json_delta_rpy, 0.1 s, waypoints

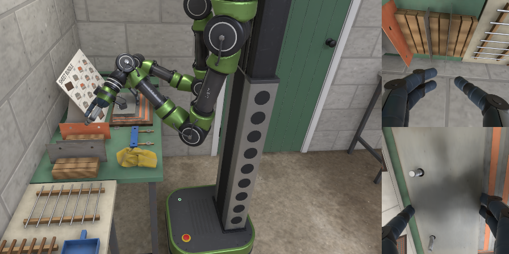R 432 -325 849, 1 0 -100, -100 5 -1, 103, tips 0 -59 146, 12 61 147, -12 61 148. L 537 105 1020, 61 -3 -79, 6 100 1, 28, tips 0 23 145, 12 -22 146, -12 -21 147. Base. Camera 336 1022 1583, -16 -81 -56, -99 16 5

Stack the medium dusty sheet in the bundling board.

{"right": {"position": {"x": -0.4, "y": -0.3, "z": 0.7}, "rotation": {"roll": 0.1, "pitch": 0.5, "yaw": 0.0}, "grip": 0.70, "thumb": {"thumb_x": 0.0, "thumb_y": 9.5, "thumb_z": 0.5}, "index": {"index_x": 0.0, "index_y": -8.0, "index_z": 1.5}, "middle": {"middle_x": 0.0, "middle_y": -8.0, "middle_z": 1.5}}, "left": {"position": {"x": 0.1, "y": 0.3, "z": -0.1}, "grip": 0.23, "thumb": {"thumb_x": 0.0, "thumb_y": 0.8, "thumb_z": 0.2}, "index": {"index_x": 0.0, "index_y": 0.1, "index_z": 0.0}, "middle": {"middle_x": 0.0, "middle_y": 0.3, "middle_z": -0.7}}, "base": {"forward": -0.1, "left": -0.2, "turn_left": 0.0}}
